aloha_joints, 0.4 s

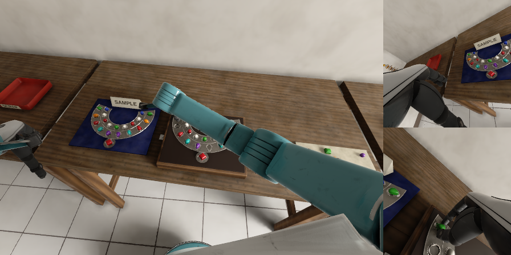R joints 49 -1 -49 63 -4 -83 71, 588 -65 51, 1 0 -100, 89 -46 1, 5, tips 14 32 125, 16 60 126, 6 43 72. L joints 53 70 -57 138 38 -90 81, 412 302 199, 2 1 -100, -94 -34 -2, 96, tips 15 12 123, 21 -106 124, 4 -106 125. Torso joints 366. Base. Head -12 53. Camera 121 -15 594, 59 -13 -80, -21 -98 0
[0.932, 1.215, -0.995, 2.402, 0.670, -1.574, 1.417, 1.00, 0.015, 0.012, 0.123, 0.021, -0.106, 0.124, 0.004, -0.106, 0.125, 0.856, -0.020, -0.861, 1.106, -0.070, -1.443, 1.247, 0.05, 0.014, 0.032, 0.125, 0.016, 0.060, 0.126, 0.006, 0.043, 0.072, 0.366, 0.000, 0.000, 0.000, -0.211, 0.925]

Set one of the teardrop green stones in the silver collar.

[0.932, 1.215, -0.995, 2.402, 0.670, -1.574, 1.416, 1.00, 0.015, 0.012, 0.123, 0.021, -0.106, 0.124, 0.004, -0.106, 0.125, 0.868, -0.017, -0.850, 1.148, -0.063, -1.489, 1.230, 0.12, 0.015, 0.029, 0.125, 0.016, 0.066, 0.126, 0.006, 0.043, 0.074, 0.366, 0.000, 0.000, 0.000, -0.211, 0.925]
